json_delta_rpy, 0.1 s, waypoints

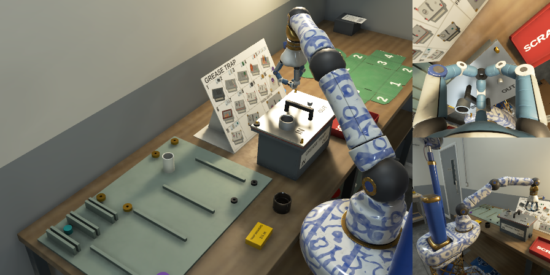R 532 -375 219, 1 0 -100, -96 -29 -1, 16, tips 0 -16 131, 14 8 131, -14 8 131. Base. Camera -132 975 1057, 50 -64 -59, -79 -61 -1

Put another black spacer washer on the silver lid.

{"arm": {"position": {"x": -9.4, "y": -30.5, "z": -23.6}, "rotation": {"roll": 0.0, "pitch": -0.1, "yaw": -6.5}, "grip": 0.01, "thumb": {"thumb_x": 0.0, "thumb_y": 6.1, "thumb_z": -4.0}, "index": {"index_x": -9.2, "index_y": -5.6, "index_z": -6.0}, "middle": {"middle_x": 9.0, "middle_y": -4.9, "middle_z": -6.0}}, "base": {"forward": -0.1, "left": -0.7, "turn_left": 0.0}}
